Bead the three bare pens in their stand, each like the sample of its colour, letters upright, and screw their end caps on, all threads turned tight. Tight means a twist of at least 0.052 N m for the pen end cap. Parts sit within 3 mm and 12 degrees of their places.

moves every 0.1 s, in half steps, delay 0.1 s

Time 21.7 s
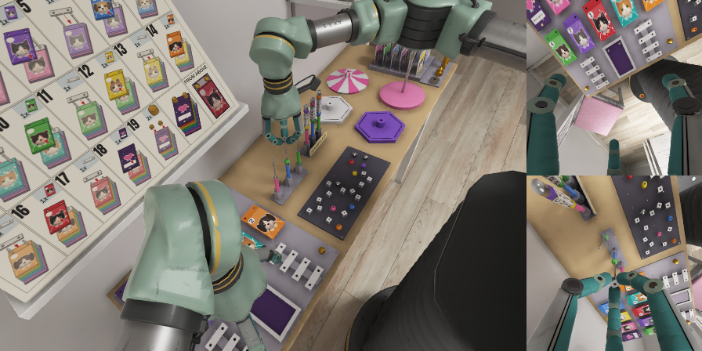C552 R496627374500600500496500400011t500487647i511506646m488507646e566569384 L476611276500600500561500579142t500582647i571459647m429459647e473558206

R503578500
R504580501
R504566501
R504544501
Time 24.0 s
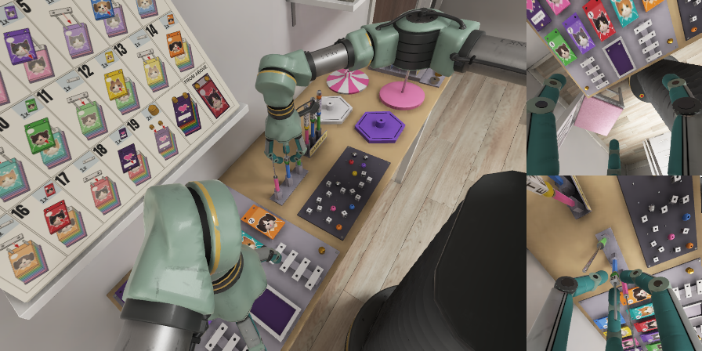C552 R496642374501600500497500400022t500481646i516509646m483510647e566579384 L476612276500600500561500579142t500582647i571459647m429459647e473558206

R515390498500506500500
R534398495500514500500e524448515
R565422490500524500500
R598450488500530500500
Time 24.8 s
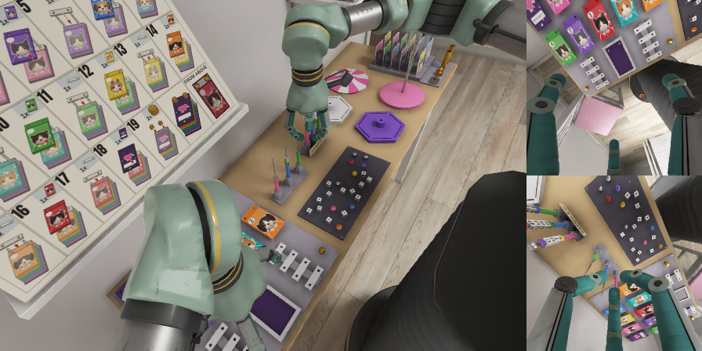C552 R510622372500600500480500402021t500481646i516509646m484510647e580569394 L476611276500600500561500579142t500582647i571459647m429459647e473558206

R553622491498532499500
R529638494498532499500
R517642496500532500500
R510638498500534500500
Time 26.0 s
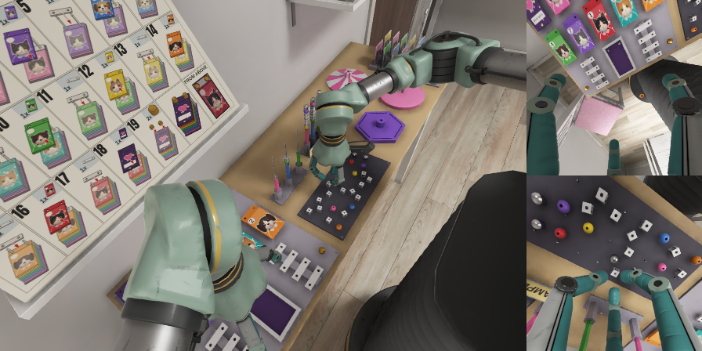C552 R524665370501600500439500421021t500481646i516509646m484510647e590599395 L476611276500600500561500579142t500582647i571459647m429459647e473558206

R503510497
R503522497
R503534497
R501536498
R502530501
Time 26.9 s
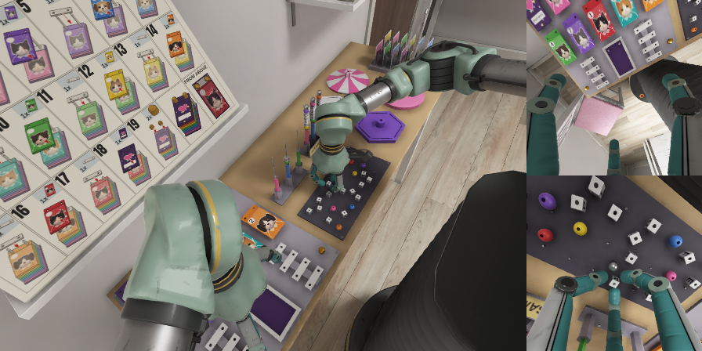C552 R524672370501600500439500421021t500481646i516509646m484509647e590604394 L476611276500600500561500579142t500582647i571459647m429459647e473558206

R503500500t500503500i496498500m504497500
Rt500504500m505497500
Rt500504500i496498500
Rt500504500i495498500m505497500
Rt500504501i499500500m501500500
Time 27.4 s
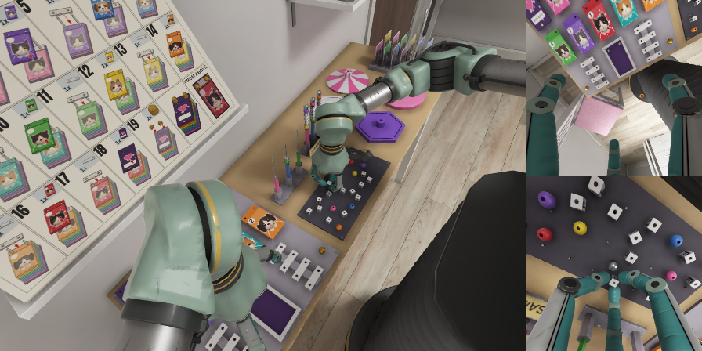C552 R524672370500600500439500421015t500484646i513508647m487507647e590604394 L476611276500600500561500579142t500582647i571459647m429459647e473558206

Rt500504500
R503502500500500500500t500502498i495497497m505497497
Rt500504497i491495495m509494495
R503498500
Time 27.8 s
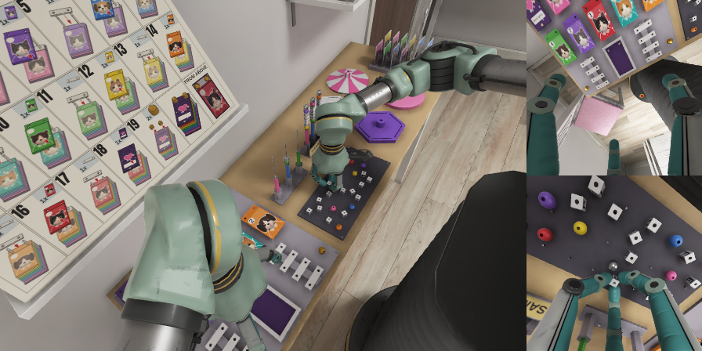C552 R524672370500600500439500421012t500487647i513508647m488507647e590604394 L476611276500600500561500579142t500582647i571459647m429459647e473558206

R503484500500496500500i492496496m508496496
R503466500500488500500
R503450500500474500500
R500440500500462500500
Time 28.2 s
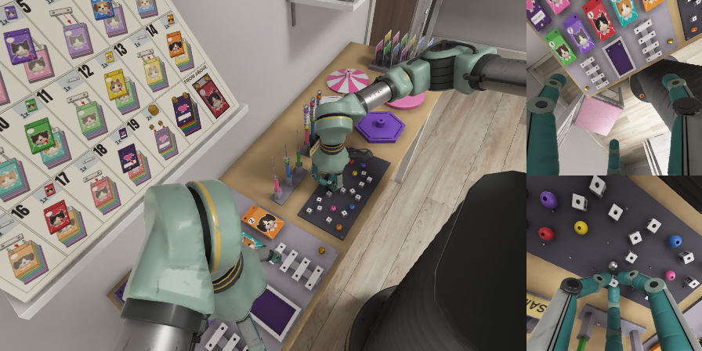C552 R524671370500600500440500420010t500487646i512506646m489506646e590603394 L476612276500600500561500579142t500582647i571459647m429459647e473558206

R497434500500454500500
R494426500500450500500
R489422501500450500500
R485420502500450500500
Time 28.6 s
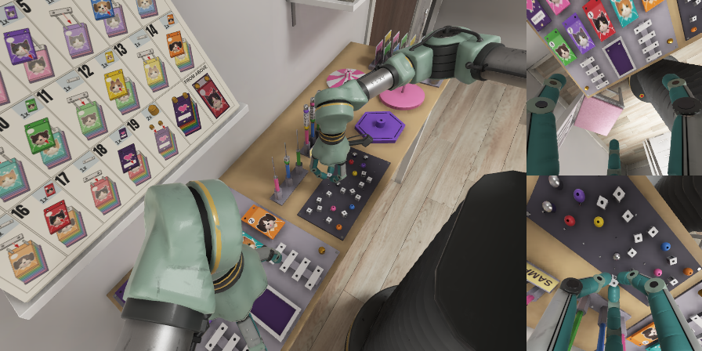C552 R524661370500600500459500409010t500487646i512506646m489506646e589595396 L476611276500600500561500579142t500582647i571459647m429459647e473558206

R482422503500450500500
R479422503500448500500
R476424503500448500500
R472424502500448500500i492497497m508498497
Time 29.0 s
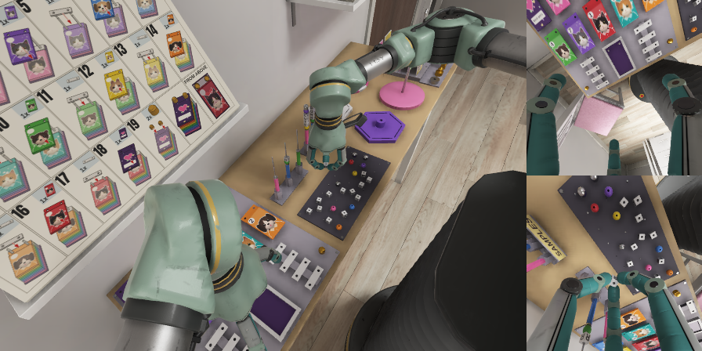C552 R521649370500600500485500401010t500487646i512506646m489506646e586586397 L476611276500600500561500579142t500582647i571459647m429459647e473558206

R468428503500448500500
R463430505500448500500
R459432507500450500500
R455434506499448502500
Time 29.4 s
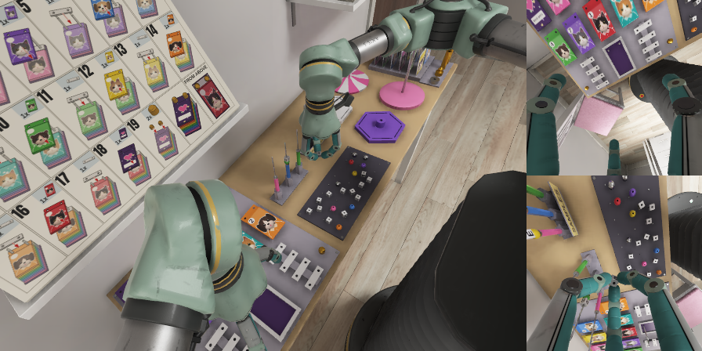C552 R516638371500600500513500401010t500487646i512507647m489506647e582577395 L476611276500600500561500579142t500582647i571459647m429459647e473558206

R452438506499448502500
R448444505500448500500
R447452506502450501500
R447460506502450501500
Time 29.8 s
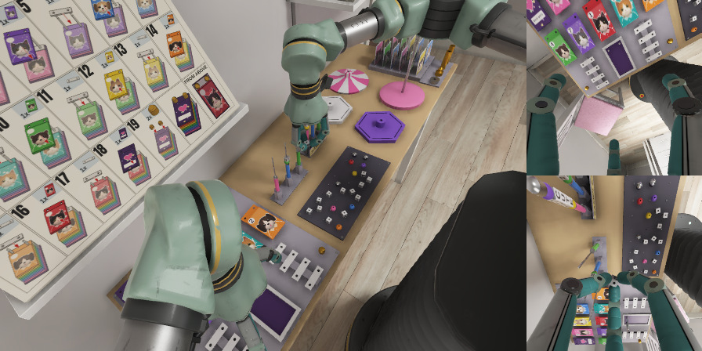C552 R508629372500600500540500408010t500487646i512507647m489506647e576569391 L476611276500600500561500579142t500582647i571459647m429459647e473558206

R452470506502448501500
R458478506500448500500
R465486506500448500500
R472492505500452500500
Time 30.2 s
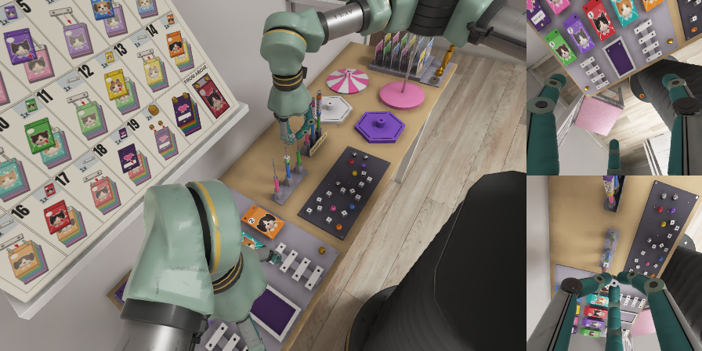C552 R500624373500600500563500423010t500487646i512507647m489506647e570564386 L476612276500600500561500579142t500582647i571459647m429459647e473558206

R482494503500464503500
hold
hold
Ri491498496
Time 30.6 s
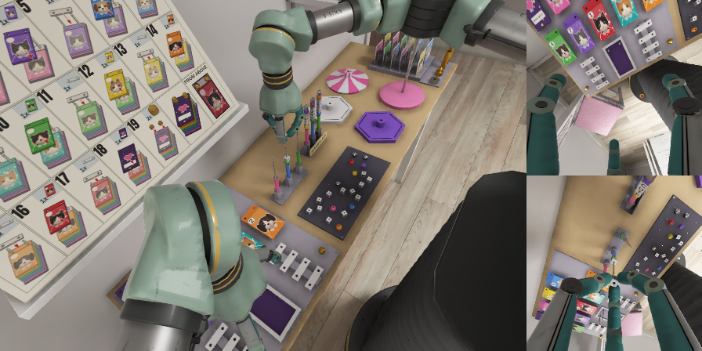C552 R496623374500600500578500438010t500487646i512507647m489506647e566563383 L476612276500600500561500579142t500582647i571459647m429459647e473558206

R503498500500498500500
hold
hold
hold
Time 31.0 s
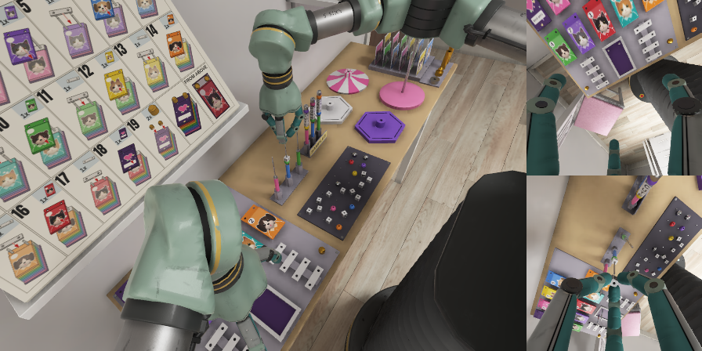C552 R496623374500600500579500439010t500487646i512507647m489506647e566563383 L476611276500600500561500579142t500582647i571459647m429459647e473558206

R506508500500504500500
R504520498500506500500
R504528498500506500500
R503530500
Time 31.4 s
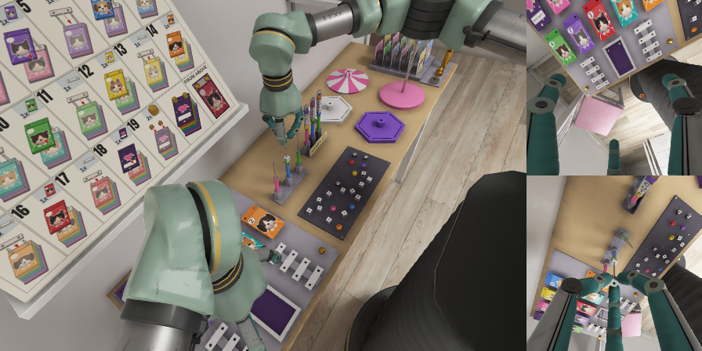C552 R496625374500600500578500438010t500487646i512507647m489506647e566563383 L476611276500600500561500579142t500582647i571459647m429459647e473558206

R504538498
R506550500
R504560501
R504564501
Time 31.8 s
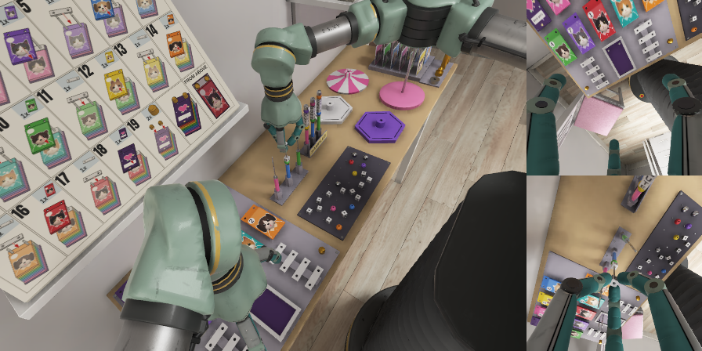C552 R496631373500600500578500437010t500487646i512507647m489506647e566567383 L476612276500600500561500579142t500582647i571459647m429459647e473558206

R504552501
R503536500
R503518500
hold
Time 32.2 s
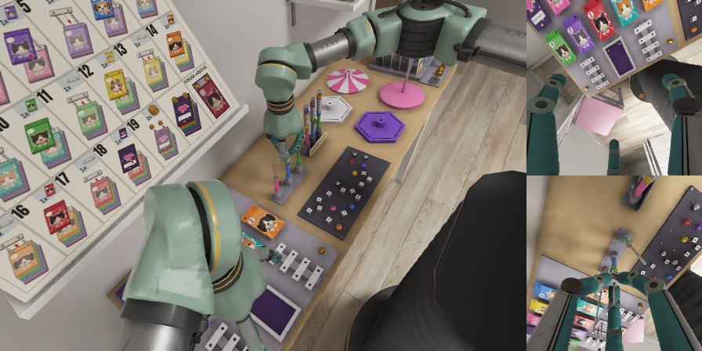C552 R496640374500600500578500437010t500487646i512507647m489506647e566573384 L476612276500600500561500579142t500582647i571459647m429459647e473558206

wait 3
Rt500502499i496498498m504499498
Rt500501500i499500500m501500500
Rt500498500i501501500m499501500
Rt500497500i502502500m498501500
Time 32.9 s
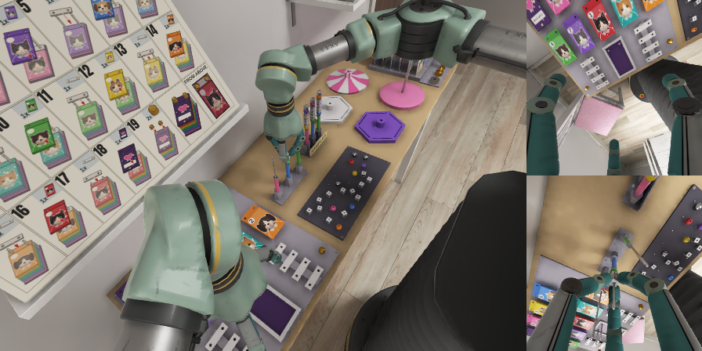C552 R496641374500600500578500437011t500487646i513507647m488507647e566574384 L476612276500600500561500579142t500582647i571459647m429459647e473558206

Rt500496500i503502500m497502500
hold
Ri502501500m497502500
Rt500499500
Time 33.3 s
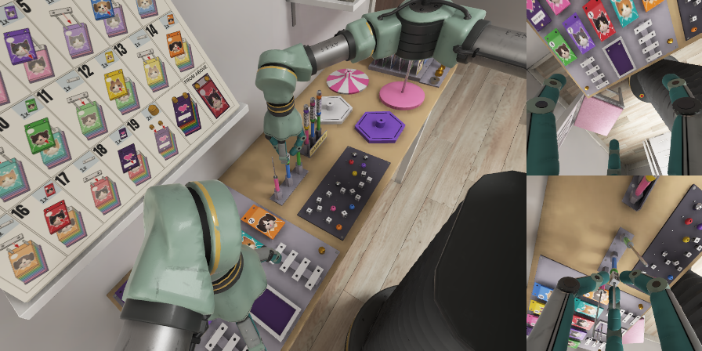C552 R496640374500600500578500437019t500483646i516509647m485509647e566574384 L476612276500600500561500579142t500582647i571459647m429459647e473558206

Rt500499500
hold
R503488500
R503470500m500500499
R504442498500502500500
R506414500500504500500
